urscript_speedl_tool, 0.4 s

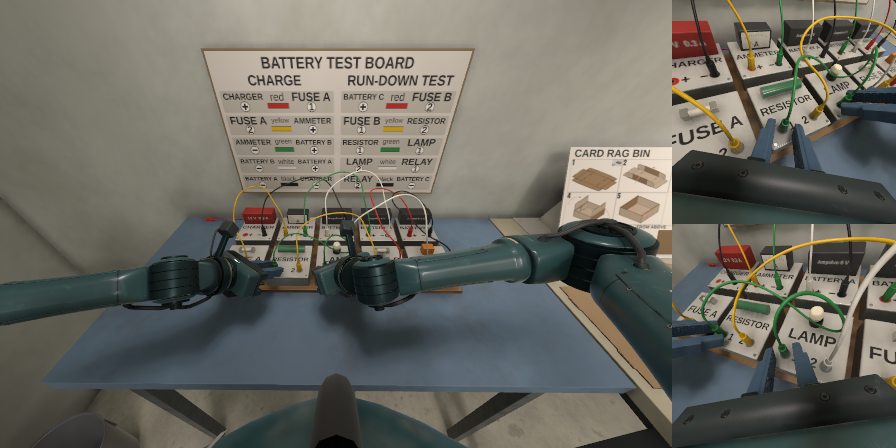R -22 404 350, -38 64 67, 87 1 49, 24. L -150 407 350, 46 62 64, 81 -1 -58, 24. Base. Head 0 38. Camera 469, 0 62 79, 100 0 0

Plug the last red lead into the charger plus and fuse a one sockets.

speedl(in_tool([0.003, -0.001, -0.023, 0.00, 0.00, 0.00]), a=5) # right
rq_move(198) # right
speedl(in_tool([0.002, -0.002, -0.021, 0.00, 0.00, 0.00]), a=5) # left
rq_move(198) # left
set_base([0.000, 0.000, 0.000])
set_head([0.00, 0.00])
